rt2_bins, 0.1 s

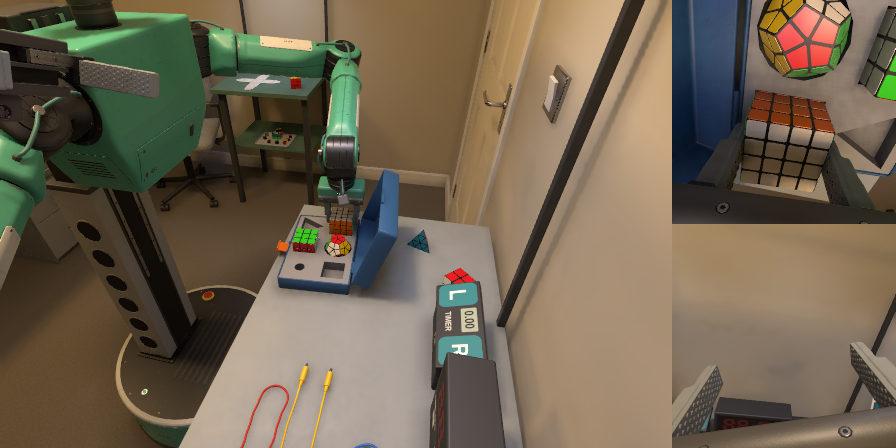R 439 -441 582, 100 -6 -7, -3 -93 36, 110. L 504 103 67, -2 13 -99, -100 -9 0, 60. Base. Camera 680 -664 660, -19 77 -61, 97 23 -1

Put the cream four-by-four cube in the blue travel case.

0 128 128 128 128 128 128 0 128 128 126 128 128 128 128 128 128 128
